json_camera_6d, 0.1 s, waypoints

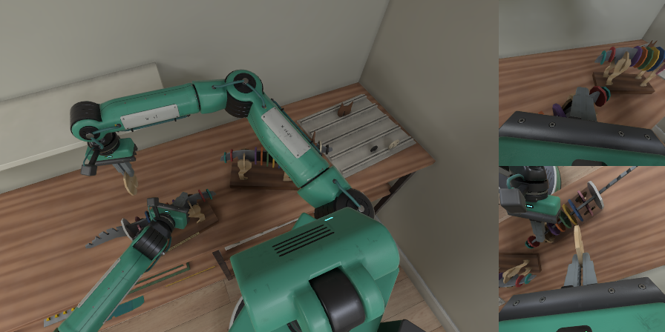R -357 19 761, 5 58 81, -99 13 -4, 5. L -223 104 878, 23 -51 83, 97 17 -17, 0. Base. Camera 994, -4 -55 -83
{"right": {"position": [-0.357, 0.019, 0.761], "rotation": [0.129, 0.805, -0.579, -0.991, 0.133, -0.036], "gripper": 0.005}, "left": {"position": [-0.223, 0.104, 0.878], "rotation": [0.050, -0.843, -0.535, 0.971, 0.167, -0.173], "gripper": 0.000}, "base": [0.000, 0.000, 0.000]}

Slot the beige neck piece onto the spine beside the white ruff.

{"right": {"position": [-0.410, 0.066, 0.732], "rotation": [0.302, 0.783, -0.544, -0.952, 0.275, -0.133], "gripper": 0.000}, "left": {"position": [-0.223, 0.105, 0.879], "rotation": [0.052, -0.846, -0.530, 0.971, 0.168, -0.172], "gripper": 0.000}, "base": [0.000, 0.000, 0.000]}
